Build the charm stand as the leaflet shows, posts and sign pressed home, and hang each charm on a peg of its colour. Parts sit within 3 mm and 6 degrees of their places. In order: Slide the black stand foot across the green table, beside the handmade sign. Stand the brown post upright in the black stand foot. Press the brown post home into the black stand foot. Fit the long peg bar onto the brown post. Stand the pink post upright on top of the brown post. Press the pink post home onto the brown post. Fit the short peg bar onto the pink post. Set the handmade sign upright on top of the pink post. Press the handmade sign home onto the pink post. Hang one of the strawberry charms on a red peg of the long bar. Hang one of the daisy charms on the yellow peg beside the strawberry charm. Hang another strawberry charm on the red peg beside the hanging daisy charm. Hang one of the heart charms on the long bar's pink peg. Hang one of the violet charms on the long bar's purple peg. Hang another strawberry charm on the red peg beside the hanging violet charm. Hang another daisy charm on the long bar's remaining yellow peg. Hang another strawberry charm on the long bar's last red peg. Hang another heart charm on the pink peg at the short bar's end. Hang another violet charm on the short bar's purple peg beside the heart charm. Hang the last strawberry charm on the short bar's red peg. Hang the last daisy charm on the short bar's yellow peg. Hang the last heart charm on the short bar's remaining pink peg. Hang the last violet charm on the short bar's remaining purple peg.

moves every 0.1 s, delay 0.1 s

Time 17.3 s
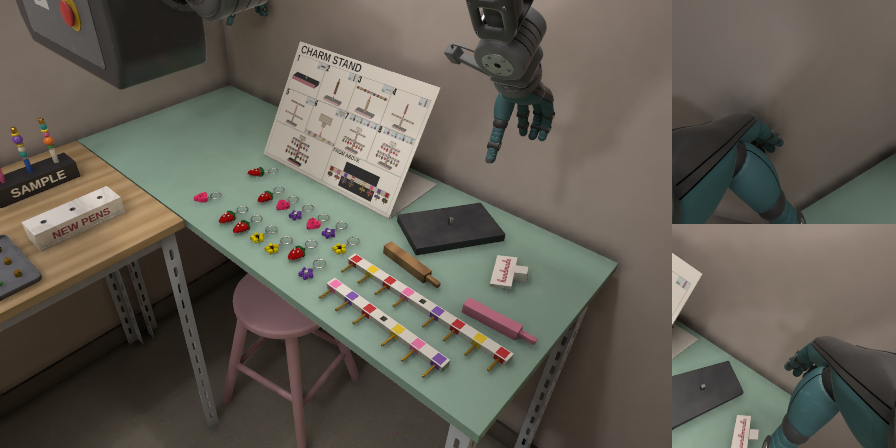C538 R569608439499600500569501572096t515488623i521606624m504606625r487607622e512490381 L436612623500600500431500428096t515512623i521394624m504394625r487393622e369611549

hold
Le492497504
Le479492511
Le469486517
Le467483519
Le469480519
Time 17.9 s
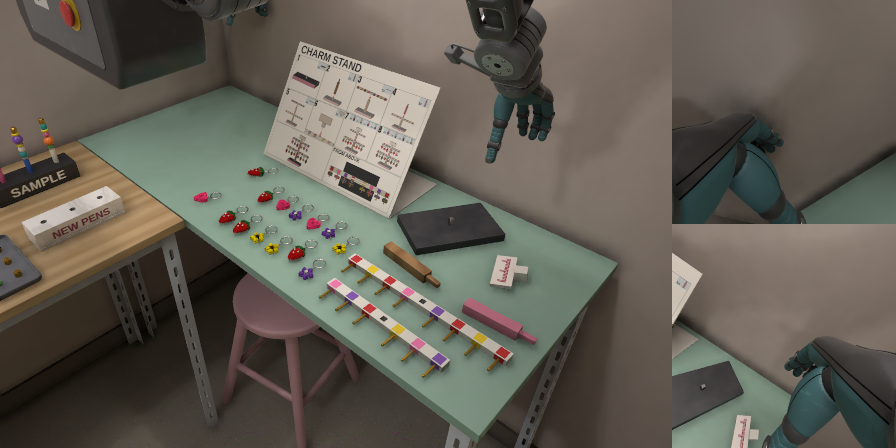C538 R569608439499600500569501573096t515488623i521606624m504606625r487607622e512490381 L436612623499600500431500428096t515512623i521394624m504394625r487393622e359606555

Le470479518
Le472476518
L500501499e473474518
Le475472518
Le480476515
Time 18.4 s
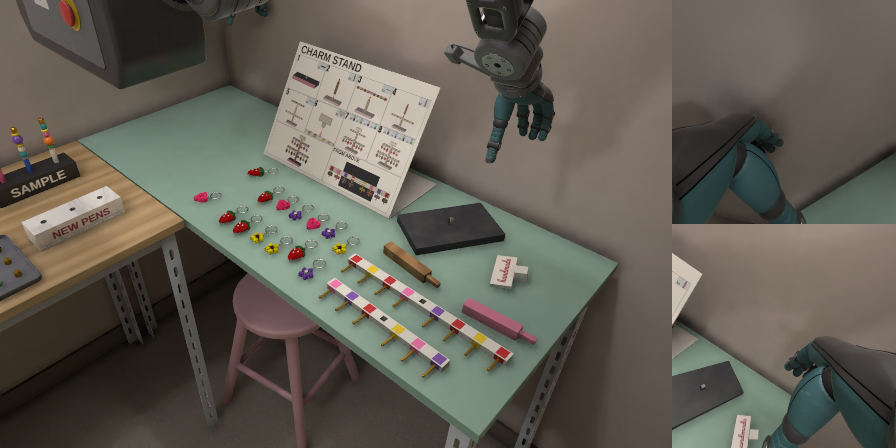C538 R569608439499600500569501573096t515488623i521606624m504606625r487607622e512491381 L436612622499600500431500428096t515512623i521394624m504394625r487393622e345594564

hold
hold
hold
hold
hold
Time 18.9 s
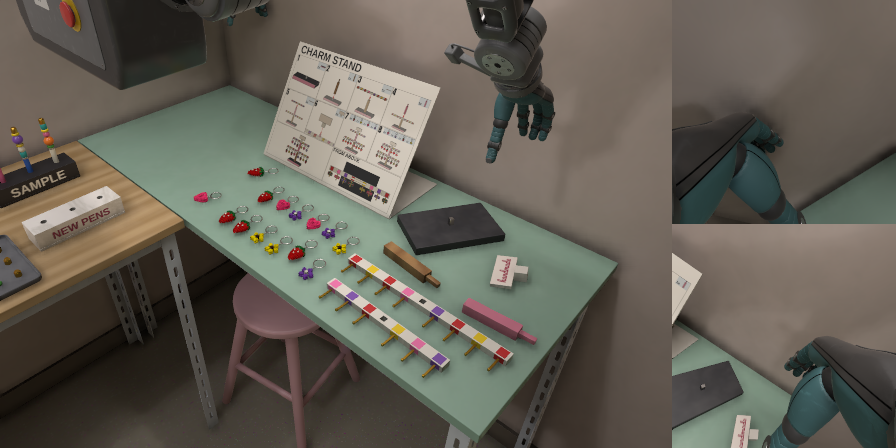C538 R569608439499600500569501572096t515488623i521606624m504606625r487607622e512490381 L436612623500600500431500428096t515512623i521394624m504394625r487393622e342590566

hold
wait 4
Re499502496
hold
Re499503495
hold
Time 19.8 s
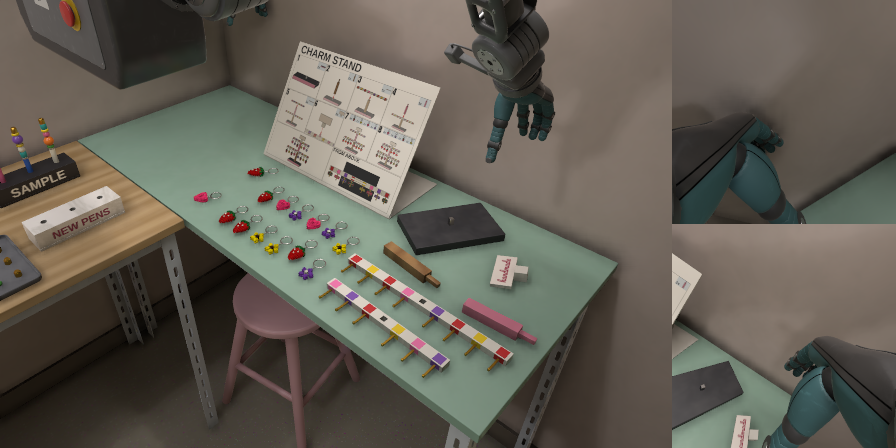C538 R569608439500600500569500572096t515488623i521606624m504606625r487607622e512491380 L436612623500600500431500428096t515512623i521394624m504394625r487393622e342590566

Re499504495
Re498505493
Re498507491
Re497509489
Re495514483
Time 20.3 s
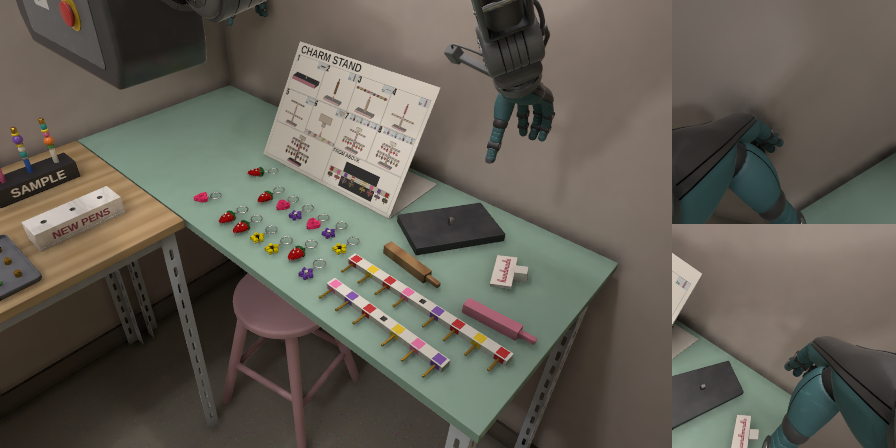C538 R569608439500600500569500572096t515488623i521606624m504606625r487607622e511494376 L436612623500600500431500428096t515512623i521394624m504394625r487393622e342590566

Re494520478
Re492525474
R500500499e492528474
Re491530476
Re492530479
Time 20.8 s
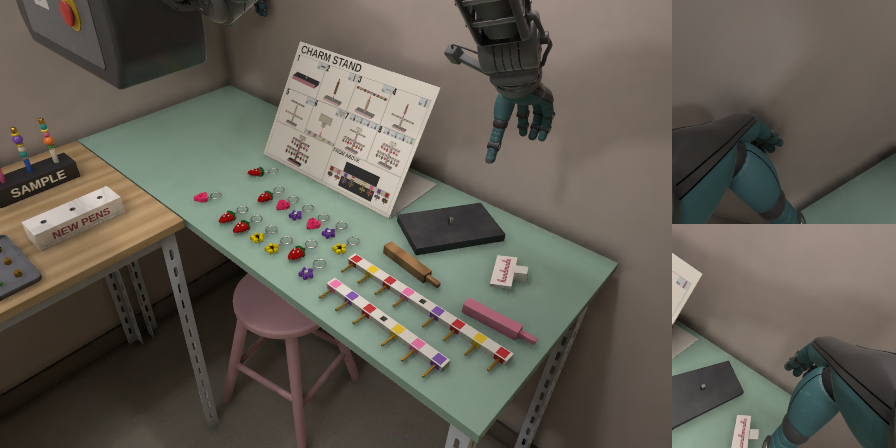C538 R569608439500600500569500572096t515488623i521606624m504606625r487607622e507506365 L436612623500600500431500428096t515512623i521394624m504394625r487393622e342590565

Re493528483
hold
R500500500e498508496
hold
hold
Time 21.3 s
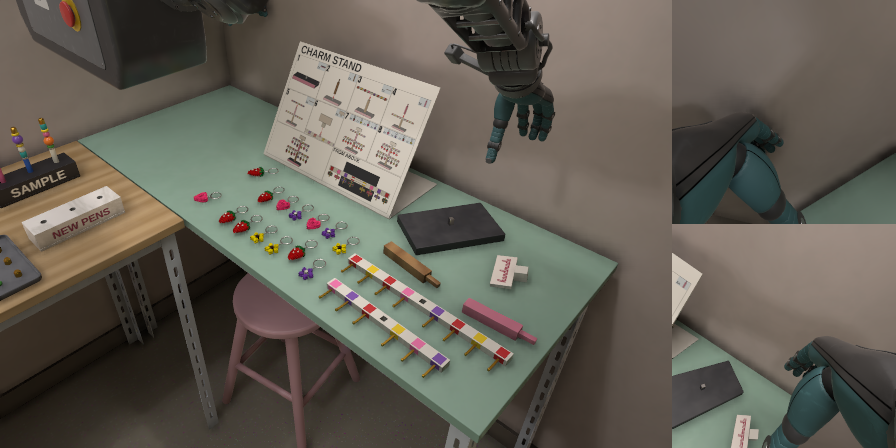C538 R569608439500600500569500572096t515488623i521606624m504606625r487607622e505514360 L436612623500600500431500428096t515512623i521394624m504394625r487393622e342591566

hold
Rt500505501i500495501m500495500r500495500 L495499490498501497500
L490498479496502492500
Rt500505501i500495501m500495500r500495500 L484497467494503488500
Rt500505501m500499500 L482496460493504485500
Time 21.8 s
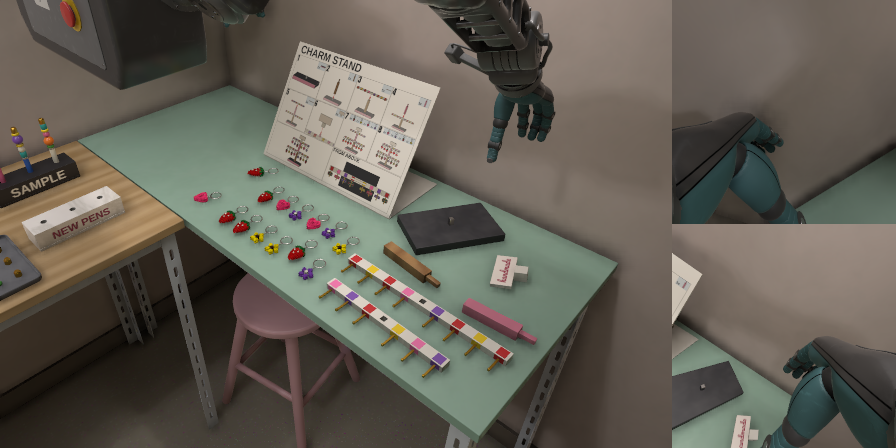C538 R569608439500600500569500572093t515493624i521600625m504601625r488601622e505514360 L433611615509599495429503429096t515512623i521394624m504394625r487393622e335591560

R500500500t500511502i500494501m500498500 L481496456492505484500
Rt499500500i500500499 L480496455492505484500
Rt500497499i500501499 L480496455492505484500
L480496455492505484500
Ri500501500 L480497456491505484500
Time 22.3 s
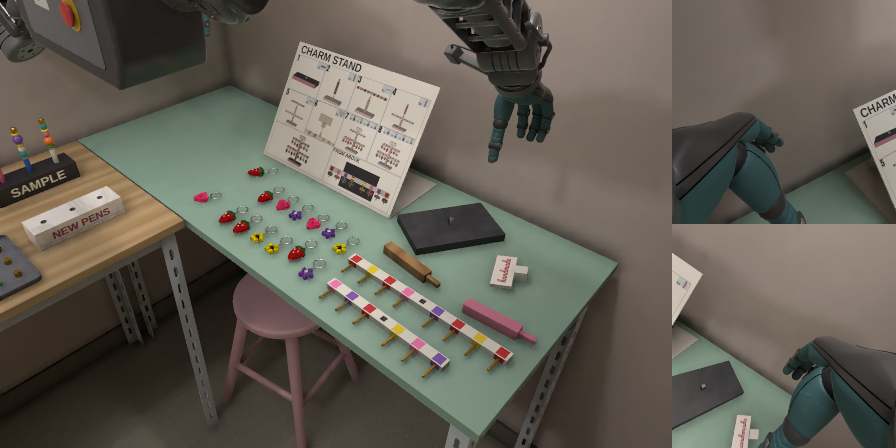C538 R569608439500600500569500572089t515495624i521599625m504600625r488600622e505514360 L424608592536592481426515434096t515512623i521394624m504394625r487393622e321597534

Rt500499500 L480497456491504484500
L480496456492504484500e495504433
L480496455492505483500e499501433
L481497455492505483500e503497435
L481498456491505484500e506493438
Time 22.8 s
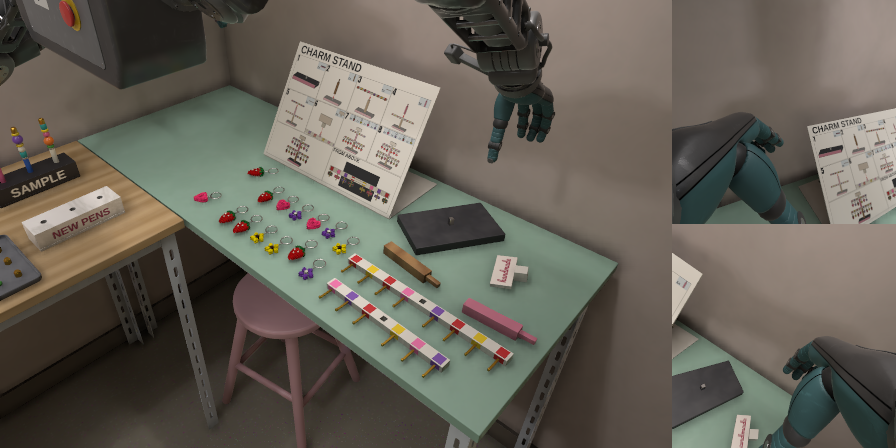C538 R569608439500600500569500572090t515494624i521599625m504600625r488600622e505514360 L415606569558574466428528437096t515512623i521394624m504394625r487393622e318598500

L482497456492505484500
L483497458492505484500
L485497465493504487500
L489498475495503490500
L494499487
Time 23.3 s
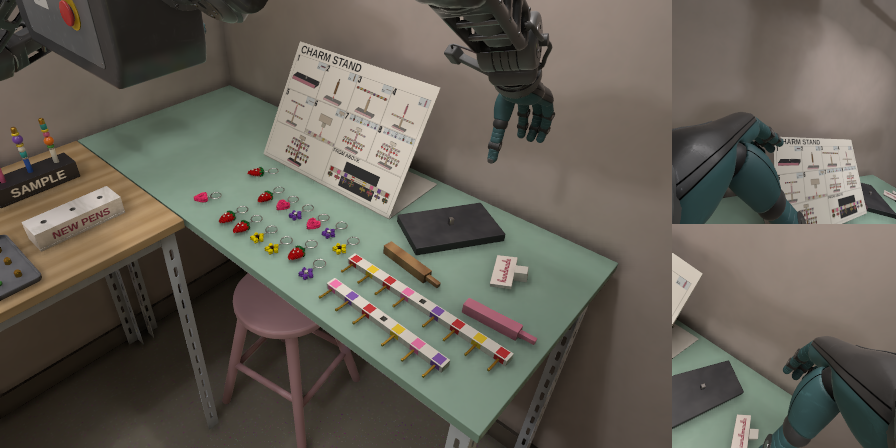C538 R569608439500600500569500572090t515494624i521599625m504600625r488600622e505514360 L407604550571554455432537437096t515512623i521394624m504394625r487393622e324593475

hold
L500500500499501500500
hold
hold
R497508506498495501500
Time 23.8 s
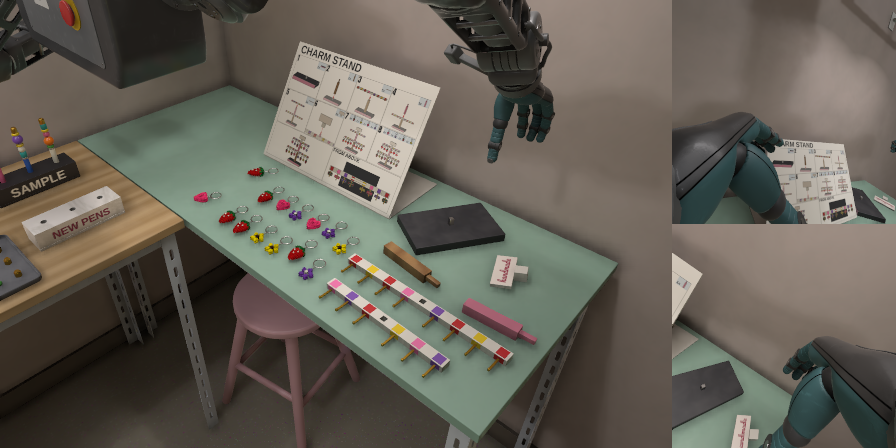C538 R569608439500600500569500572090t515494624i521599625m504600625r488600622e505514360 L407604549571552453432538438096t515512623i521394624m504394625r487393622e324592475

R494518513497490501500
R491527522495485501500
R490531526494482501500
R488534529494481501500
R487534530494481501500
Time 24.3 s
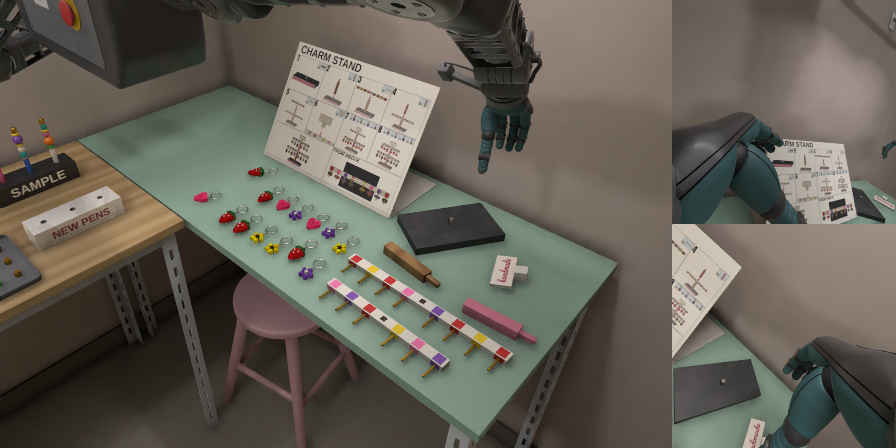C538 R564621449499600491548508587090t515494624i521599625m504600625r488600622e516524365 L407604549571552453431538438096t515512623i521394624m504394625r487393622e324592475

R486534531494480501500
R487534531494480502500
R487536531495480502500
R487537530495480502500
R486540529495480502500
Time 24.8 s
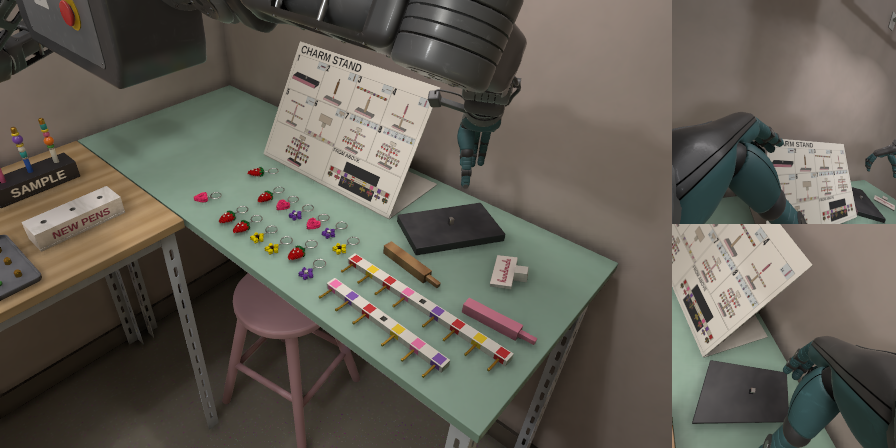C538 R558639464501598481515518597090t515494624i521599625m504600625r488600622e527545375 L407604549571552453431538438096t515512623i521394624m504394625r487393622e324592475

R487541528494480501500
R488544527495480501500
R489544526495481502500
R491539520496484502500
R493530515497488501500e504522525
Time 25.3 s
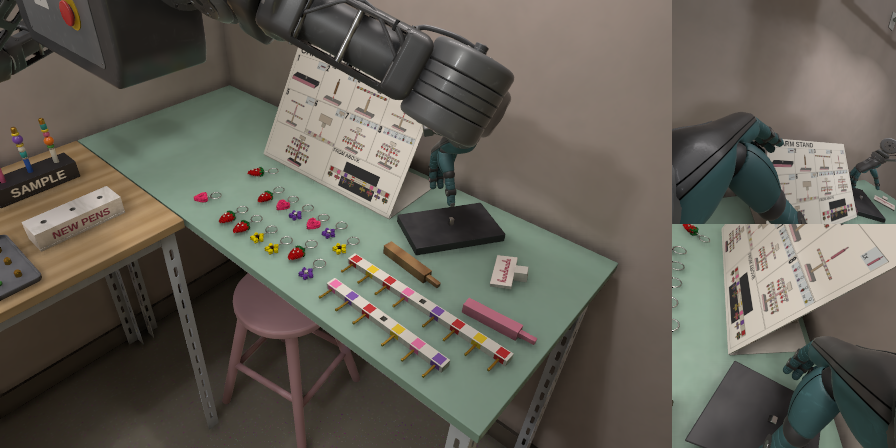C538 R552660477505596474482527595090t515494624i521599625m504600625r488600622e532567391 L407604549571552453431538438096t515512623i521394624m504394625r487393622e324592475

R497517507
R500506503500498499500
hold
R499500499500500500500
hold
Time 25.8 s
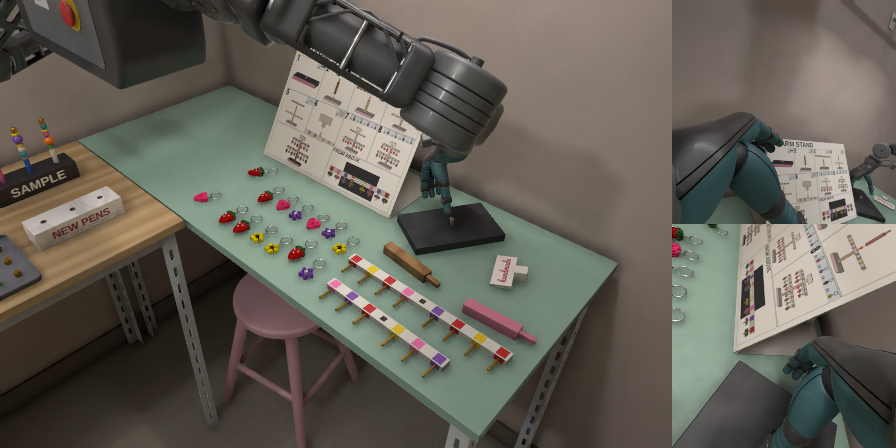C538 R551664479507596473477528593090t515494624i521599625m504600625r488600622e533569395 L407604549571552453431538438096t515512623i521394624m504394625r487393622e324593475

R500505499
R500515499
R499523499
R498525499
R500519493501499500500
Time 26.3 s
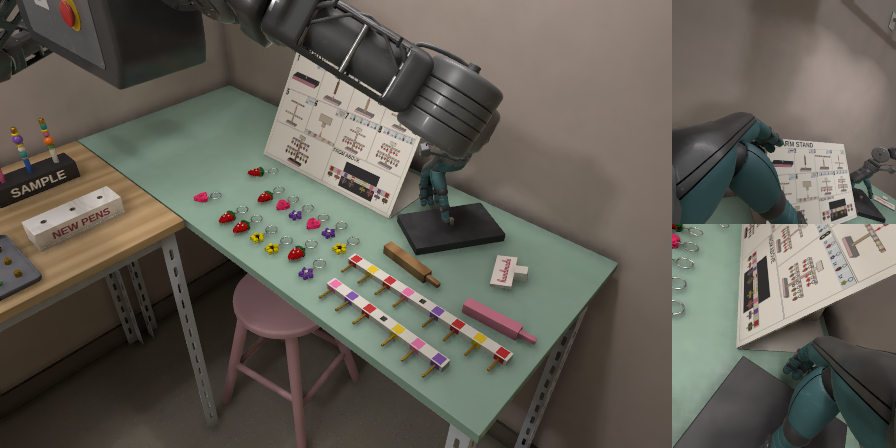C538 R551672478506596473477528593090t515494624i521599625m504600625r488600622e532573397 L407604549571552453431538438096t515512623i521394624m504394625r487393622e324593475

R503509484501497500500
R507502474500495499500
R508500468499493499500
R509501465499492500500
R511501461498491500500i500490503m501490501r500493501
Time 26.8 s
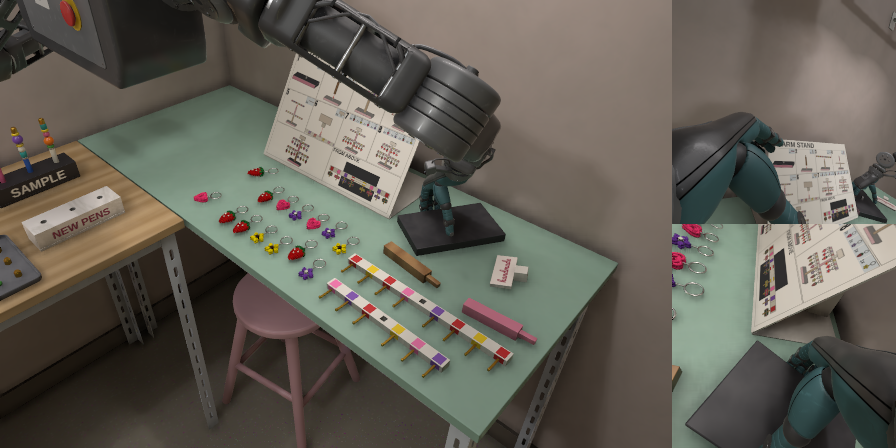C538 R552674471509597476468525591096t515494624i520612621m503611623r487608620e531570392 L407603550571553454432538438096t515512623i521394624m504394625r487393622e324593475

R510501464497493500500i501484505m501485502r501489502
R509501470i501479507m501481503r501485503
R505500482i501476507m502478503r502483503
R502497493i501474506m502476502r502482503
R502489497498500499500i501475505m502477501r502483503
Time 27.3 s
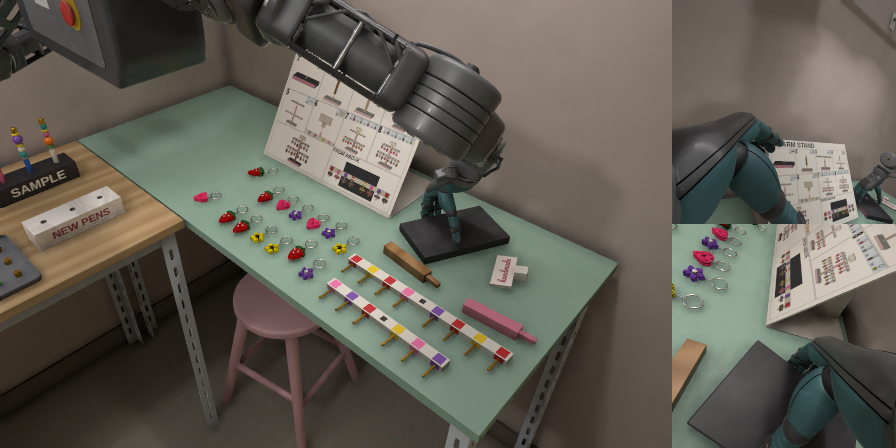C538 R553674468510597476462526589096t515494624i521605624m504605625r487603621e531569391 L407603550571553453431538438096t515512623i521394624m504394625r487393622e324593475

R505476496501500499500i501478504m501480500r501486502
R513471493507499499500i500481503m501484500
R523477490513498499500m500490500r500499500
R524488495517497500500i500509499m499508501r499508499
R526493497519497500500i500515498m499513500r499509499
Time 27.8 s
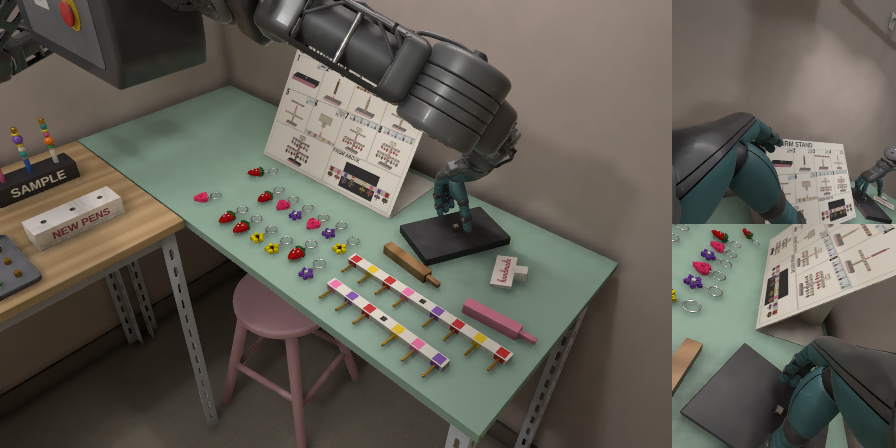C538 R559664466511599491460513591077t515494624i521586628m505588626r488593622e530564385 L407604549571552453431538438096t515512623i521394624m504394625r487393622e324593475

R531494494519497499500i500513498
R533495492519498498500i500506498m500505499r500503500
R531499493519498497500m500502500
R529503493519498497500
R526505493517498497500
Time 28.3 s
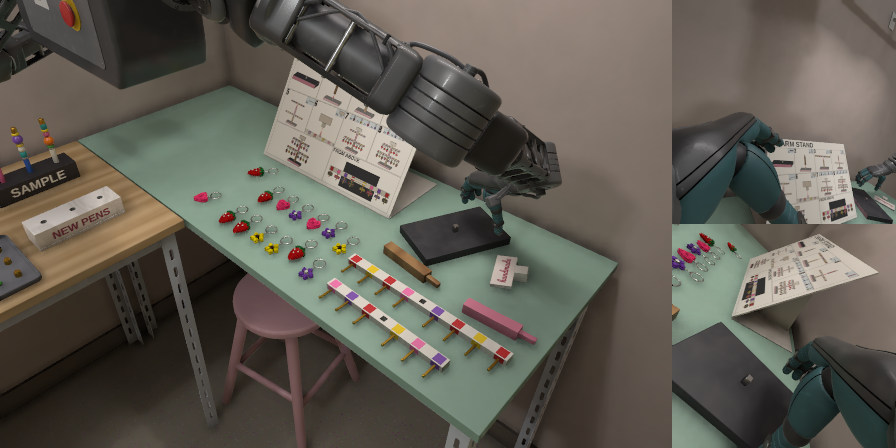C538 R575663464514596524457484589090t515494624i521599625m504599625r488600622e527569384 L407604549571552453431538438096t515512623i521394624m504394625r487393622e324593475

R521506494513499498500
R512505496508499498500
R505503498504500499500
hold
hold
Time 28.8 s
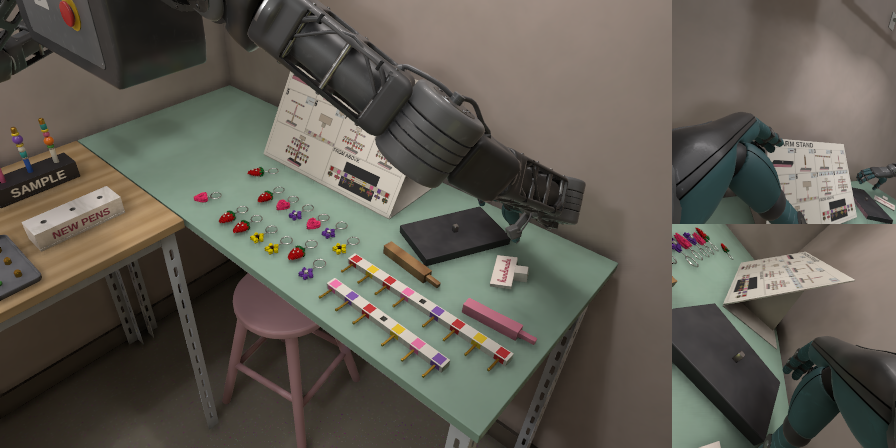C538 R581664463515592537455473585090t515494624i521599625m504599625r488600622e525576387 L407604549571552453431538438096t515512623i521394624m504394625r487393622e324593475

hold
R499510505
R498520509500502500500
R497526512
R497524511500502500500
R495515515500499500500
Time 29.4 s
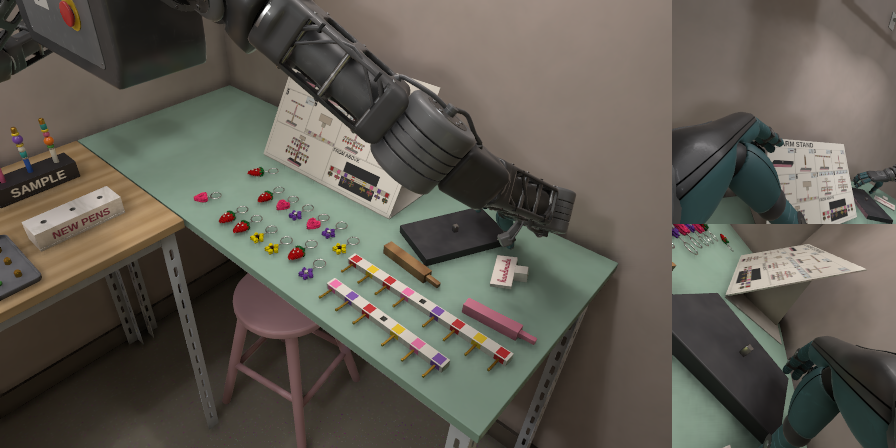C538 R580673467516592536457473586090t515494624i521599625m504599625r488600622e524583393 L407604549571552453431538438096t515512623i521394624m504394625r487393622e324593475

R492506521499497500500
R488502527499493500500
R486501531500491500500
R484500534502489500500t501511503
R482500537503488501500t499518505
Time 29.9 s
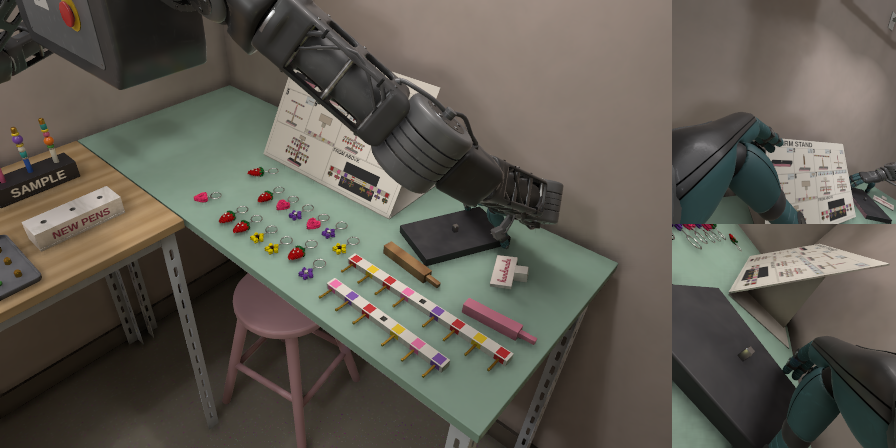C538 R577675474514593535448477582096t517478619i521599625m504599625r488600622e525585399 L408604547571552453431537438096t515512623i521394624m504394625r487393622e324593475

R479500540503487502500t498524507
R476500541503486503500t496529508
R474501540503485503500t496533508
R475501534503486502500t497537507
R476500530503488502500t497540507
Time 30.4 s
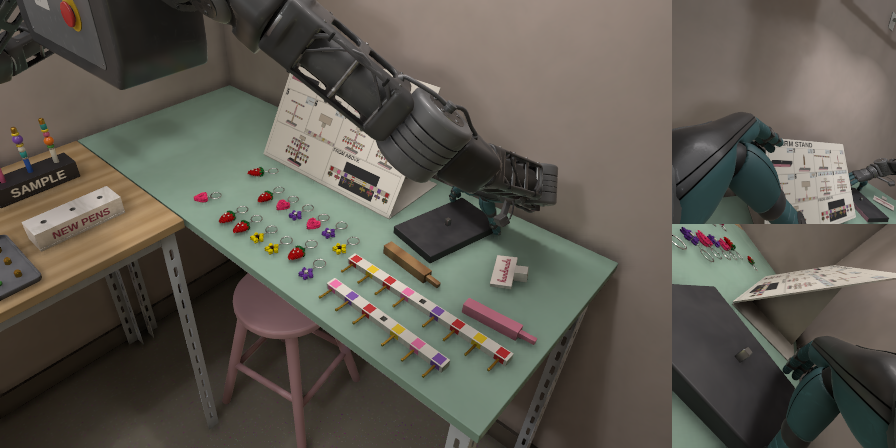C538 R572675484506593537433477570096t516480620i521599625m504599625r488600622e527587410 L408604547571552453432538438096t515512623i521394624m504394625r487393622e324593475

R476500530503490502500t497539505
R481500523502493502500t499536503
R488500512t501534503
R497499502t502532502
R505496495
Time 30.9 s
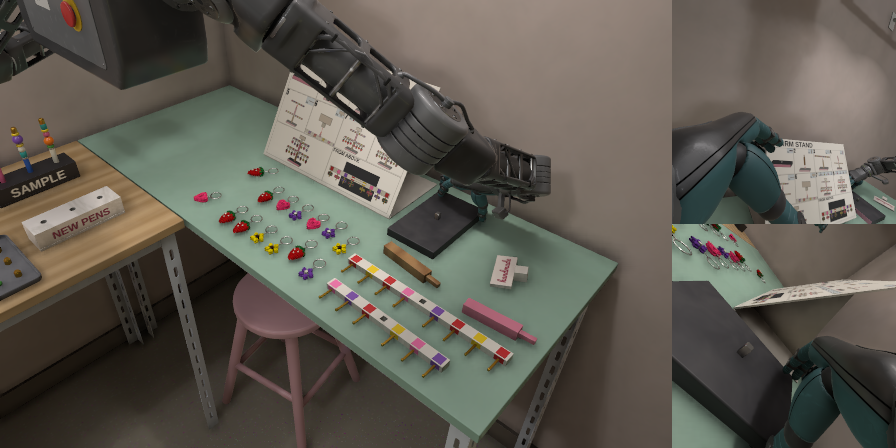C538 R568675489502592539427475563089t511495624i521599625m504599625r488600622e527589415 L407604548571552453432538438096t515512623i521394624m504394625r487393622e324593475

R508485492t504527502
R508474492499501501500t505520501
R504469495495506502500t503512501e508479470
R500470498490512503500t501493500
R497473499488515503500t500479499
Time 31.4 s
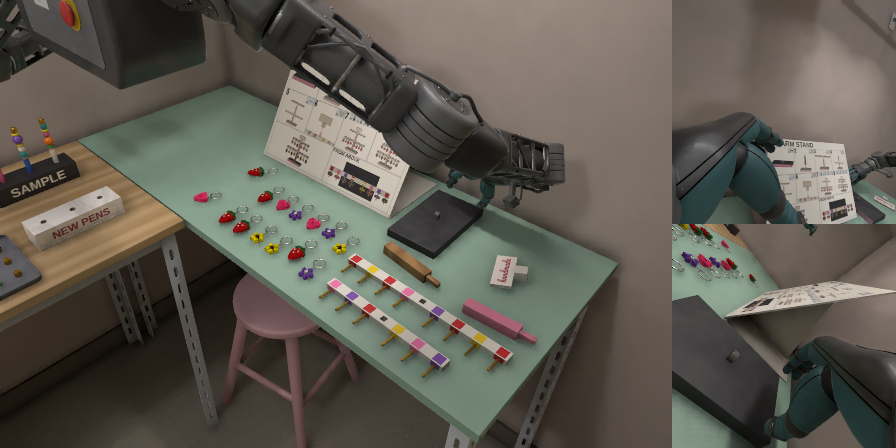C538 R571664486502594533432477570068t516517626i521599625m504599625r488600622e530581405 L407604549571552453431538438096t515512623i521394624m504394625r487393622e324593475

R496477500488516503500t499479498
R495481501489517503500t499486498
R495483501490518502500
R495486500490518502500
R494488499490518501500
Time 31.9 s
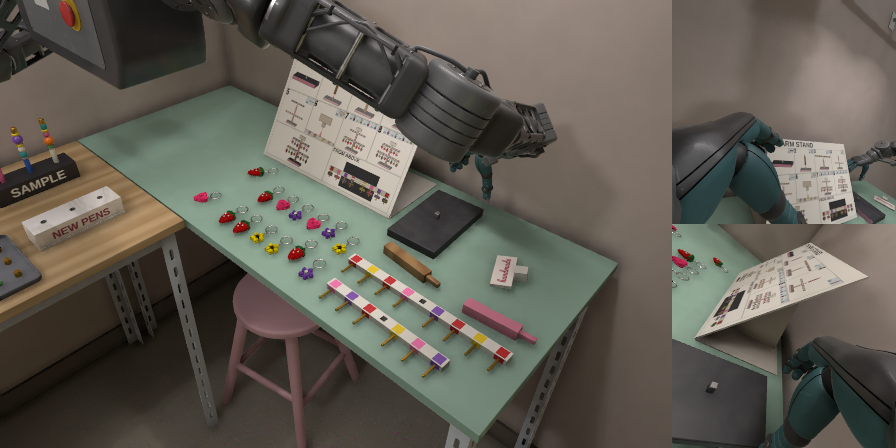C538 R569655485505599512457491590089t515495624i521599625m504599625r488600622e532571394 L407604549571552453431538438096t515512623i521394624m504394625r487393622e324593475

R493491499491519501500
R493493499492519500500
R492495499493520500500
R492496499494520499500
R491498498495520499500
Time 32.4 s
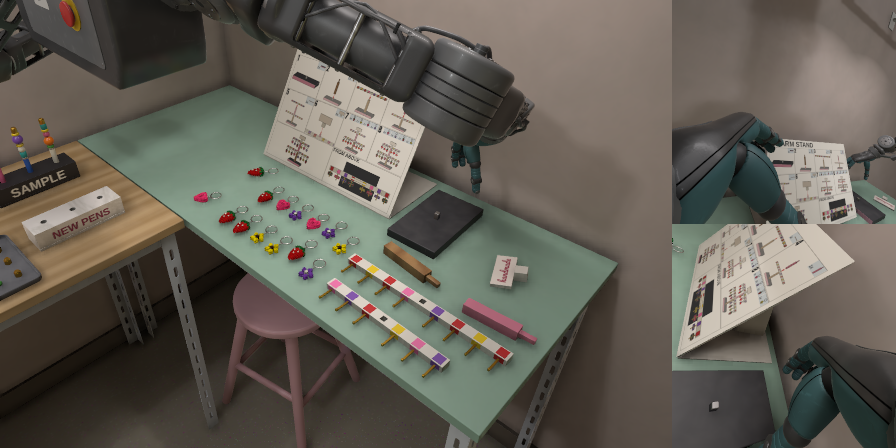C538 R565651484507600497489504599089t515495624i521599625m504599625r488600622e533563389 L407604549571552453431538438096t515512623i521394624m504394625r487393622e324593475

R491500497496520499500
R490501497497521498500
R490502497497521497500
R490503497498521497500
R490504497499521497500
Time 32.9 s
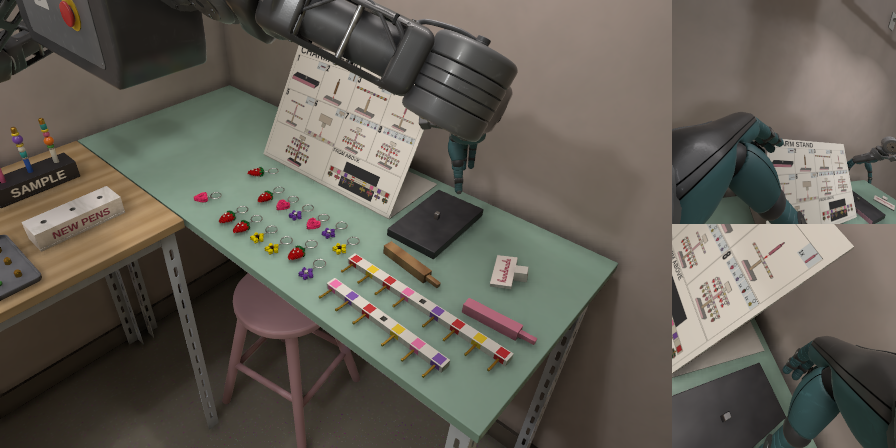C538 R560652482508599488525509596089t515495624i521599625m504599625r488600622e532561386 L407604549571552453431538438096t515512623i521394624m504394625r487393622e324593475

R490505496500521497500
R490505496501521496500
R490506496502521496500
R490506496503520496500
R490506495503520496500
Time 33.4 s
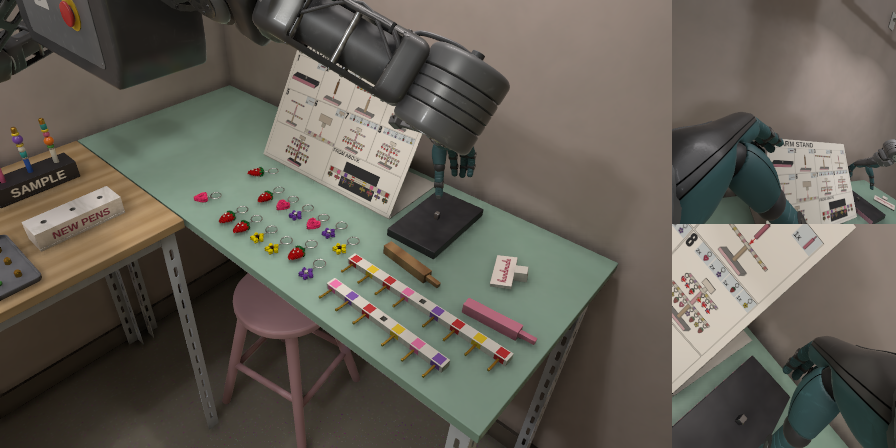C538 R555654480510599487558505582089t515495624i521599625m504599625r488600622e529565385 L407604549571552453431538438096t515512623i521394624m504394625r487393622e324593475

R490506495504520495500
R489507495504520495500e496512503
R489507496505520496500
R490506496505520496500
R489507495506520496500
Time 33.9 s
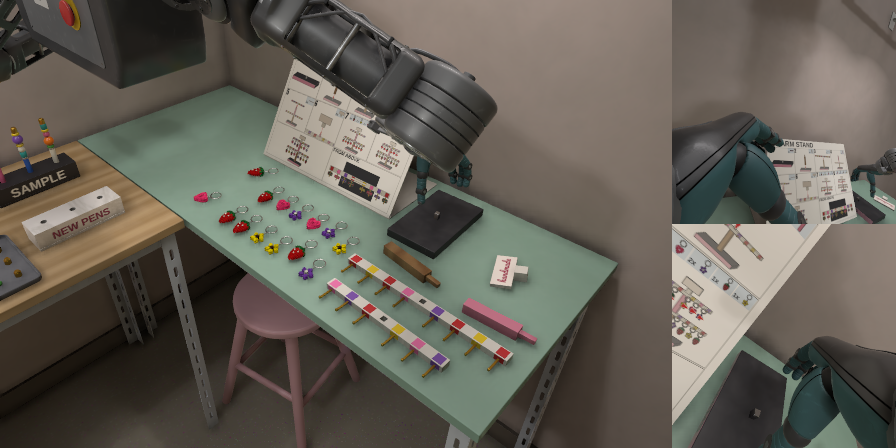C538 R550657478514599491582494557089t515495624i521599625m504599625r488600622e527571386 L407604549571552453431538438096t515512623i521394624m504394625r487393622e324592475

R489507494506519495500
R489507494507519495500
R490506495507519496500
R490506495507519496500
R490505495507518496500
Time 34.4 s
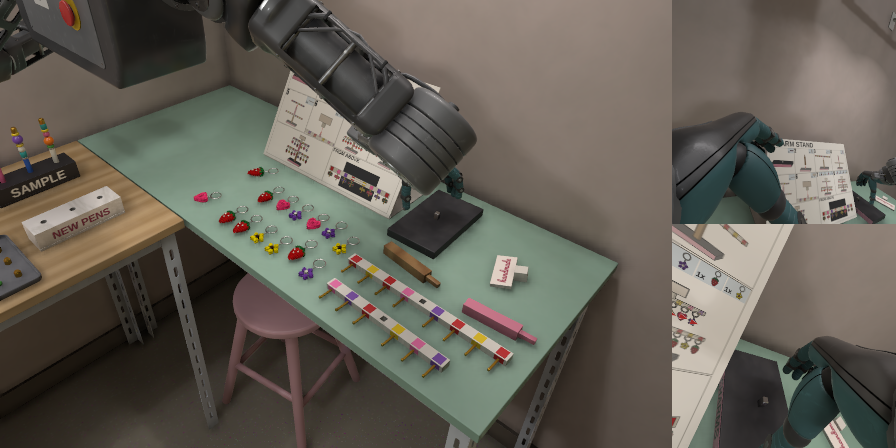C538 R545660476519598497595482525089t515495624i521599625m504599625r488600622e523580387 L407604549571552453431538438096t515512623i521394624m504394625r487393622e324592475

R490505495508518495500
R490505494508518495500e491516506
R490506494509519496500
R490505494509518496500
R490504495509518496500
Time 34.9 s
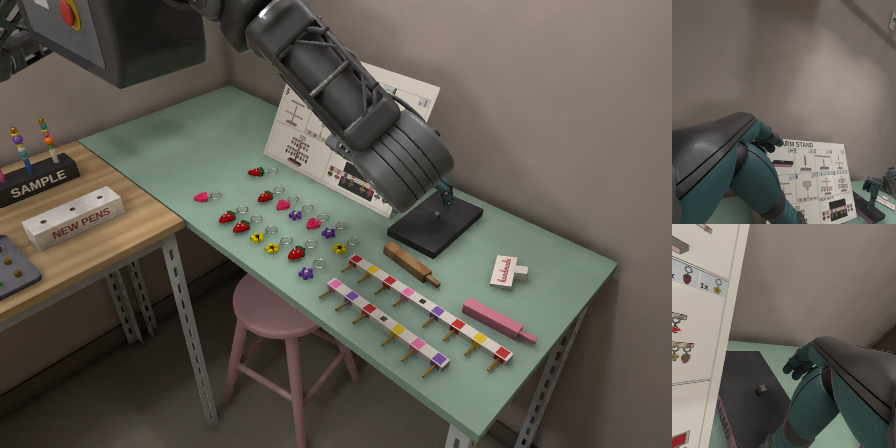C538 R540663473527596505596474491089t515495624i521599625m504599625r488600622e517589390 L407604549571552453431538438096t515512623i521394624m504394625r487393622e324592475

R490504494509518496500
R491503495509518497500
R491503494509518497500
R492503495509517497500
R493503496508514497500
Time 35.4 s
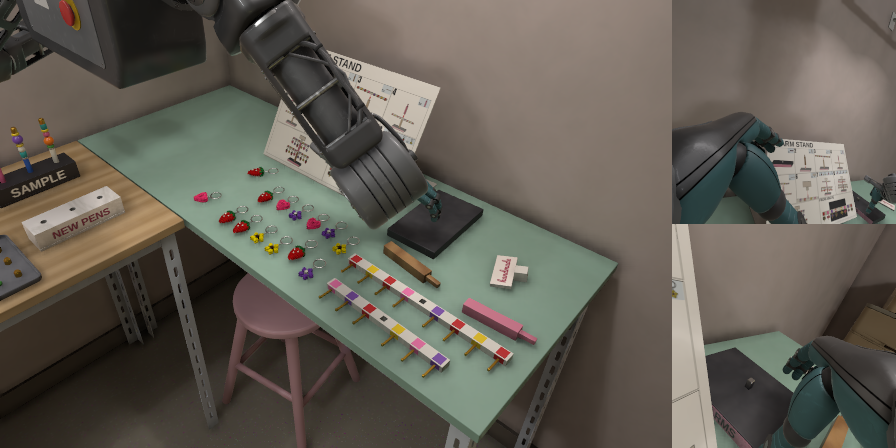C538 R536664470534593511586473457089t515495624i521599625m504599625r488600622e510596392 L407604549571552453431538438096t515512623i521394624m504394625r487393622e324592475

R494502497506511498500e494508504
R497501498503506499500
hold
hold
hold
R501510500500498500500
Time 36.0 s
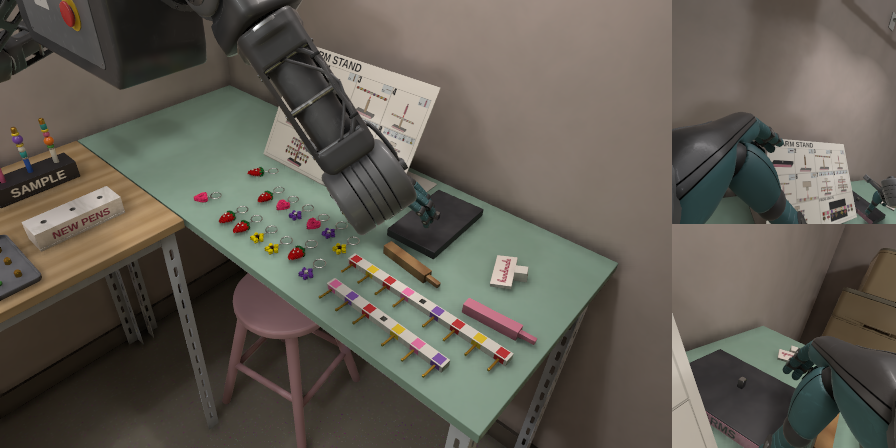C538 R535665470537592512581474447089t515495624i521599625m504599625r488600622e509598393 L407604549571552453431538438096t515512623i521394624m504394625r487393622e324593475

R501519500500495500500
R501524499500494500500
R502521498500494500500
R510513492500493500500
R518504485500492500500
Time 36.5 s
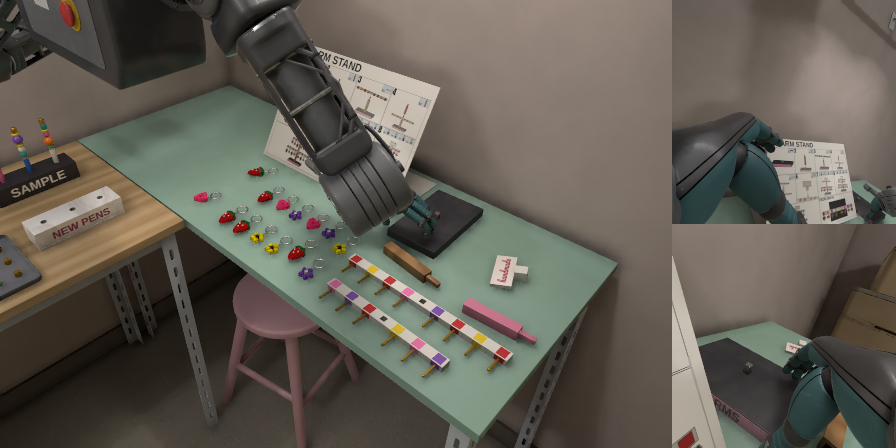C538 R536674469536592515585474454089t515495624i521599625m504599625r488600622e508598392 L407604549571552453431538438096t515512623i521394624m504394625r487393622e324593475

R525500479500490500500t500499500
R527500477500488499500t498504501e518469479
R529499476499487499500t494512503
R533498475498487498500t490519505
R536497475498487497500t486518506i499496501m500499500r500496500
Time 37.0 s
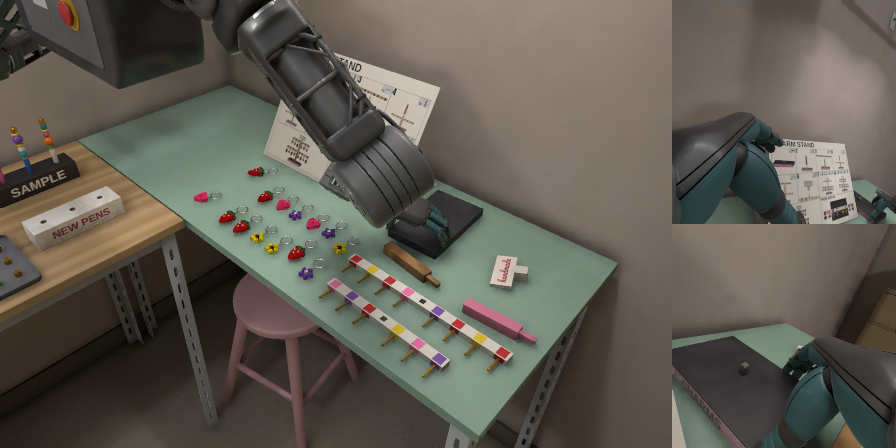C538 R543675464530592524593477472096t528477619i521599625m504599625r488600622e515586383 L406603549571553453431538438096t515512623i521394624m504394625r487393622e324593475

R538497477498487497500t487519506i499494501m500497500r500493500
R539497478498487497500t487519507
R539497479498488497500
R538497481499489497500
R534496484499490497500t485525511
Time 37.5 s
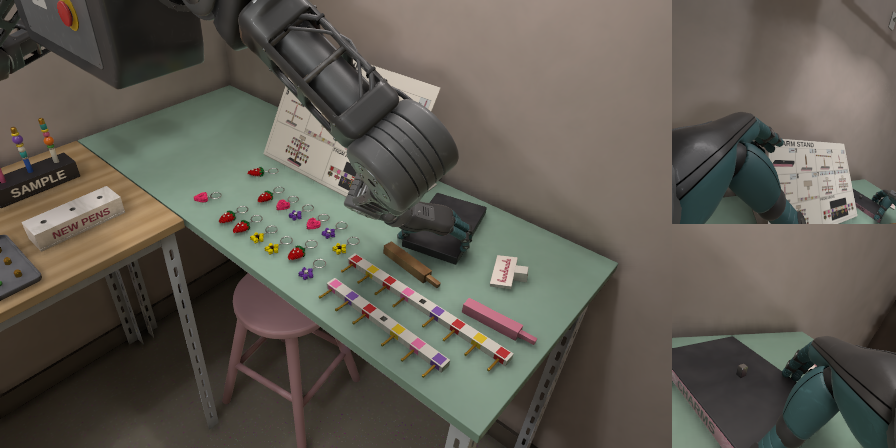C538 R552675458526592529597476492096t530469614i521593626m504597625r488594622e519575378 L406604549571553453431538438096t515512623i521394624m504394625r487393622e324593475

R525497489
R517496492
R507493495
R499488498499499498500
R502476504500499501500
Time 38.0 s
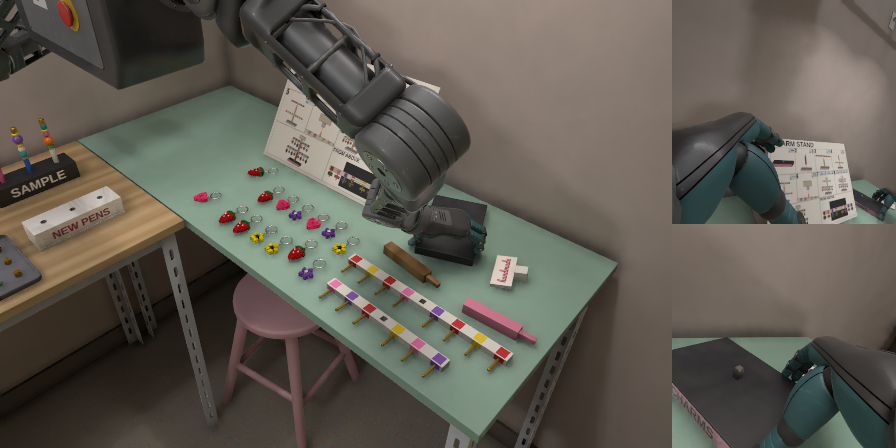C538 R555674456524592531597475498096t525474617i521593626m504597625r488593622e520572377 L406604549571553453431538438096t515512623i521394624m504394625r487393622e324593475

R511467511502500505500
R525470522504501511500t495515505i500501500r500504500
R529482531504502516500t499503500i500506499m500503500r500507500
R532492535504503519500
R532497534502504520500
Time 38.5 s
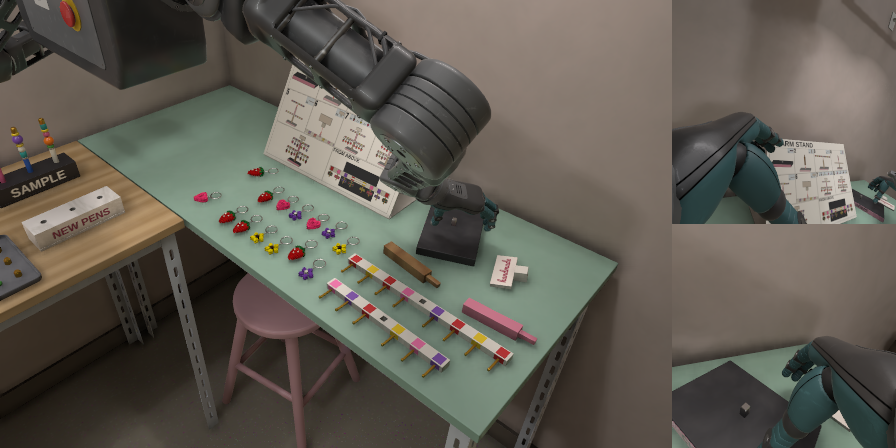C538 R563663466509593535600492495087t515496625i521597625m504598625r488598622e524567379 L407604549571552453431538438096t515512623i521394624m504394625r487393622e324593475

R529500530501504520500e512511525
R524501527499505519500
R517500519498504516500
R509500512498503513500
hold
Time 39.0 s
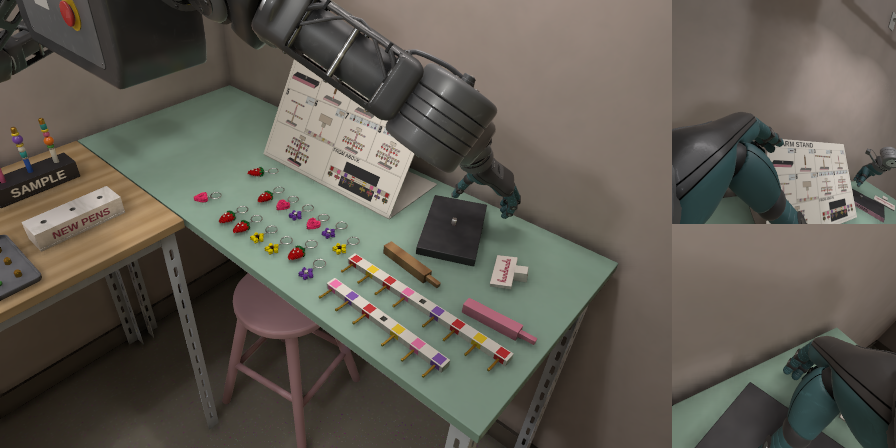C538 R575662479482592535597523488090t515494624i521599625m504599625r488600622e529572390 L407604549571552453431538438096t515512623i521394624m504394625r487393622e324593475

R500500501499501502500
R499500500
hold
hold
R497499498497501498500
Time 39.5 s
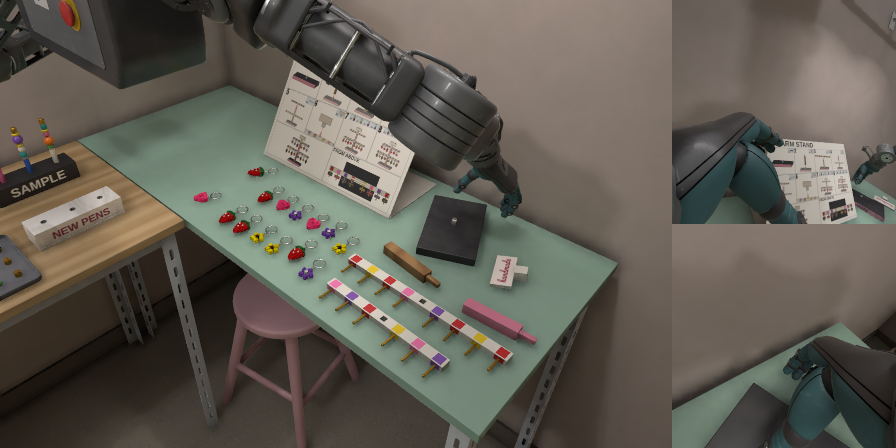C538 R575662480480592534596526487090t515494624i521599625m504599625r488600622e529572390 L407604549571552453431538438096t515512623i521394624m504394625r487393622e324593475

R492497495494503495500
R485496490490504492500
R479496485488505489500
R474497481487505488500
R470499479487506487500
